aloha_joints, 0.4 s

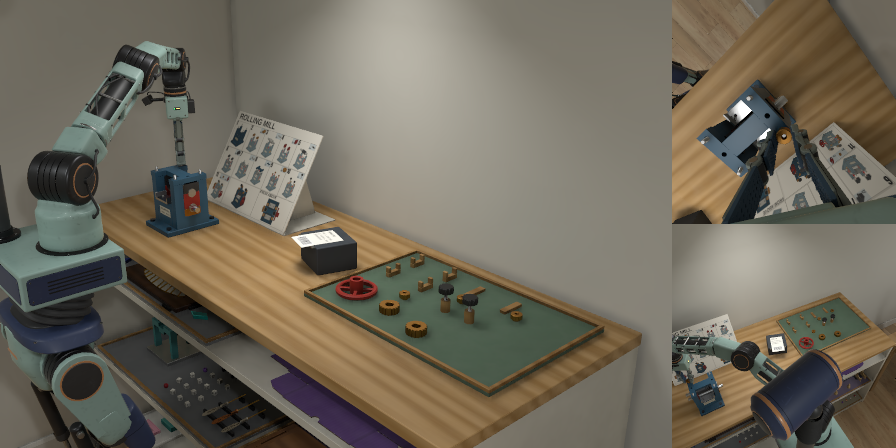R joints -30 57 26 48 -22 78 -104, 532 435 190, 0 1 -100, 44 90 1, 24. Torso joints 419. Base. Camera -521 -1574 830, 59 72 -36, 77 -63 -1
[-0.530, 0.988, 0.459, 0.845, -0.385, 1.369, -1.813, 0.18, 0.419, 0.000, 0.000, 0.000]

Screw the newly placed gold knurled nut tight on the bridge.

[-0.594, 0.967, 0.297, 0.845, -0.253, 1.351, -0.964, 0.10, 0.419, 0.000, 0.000, 0.000]
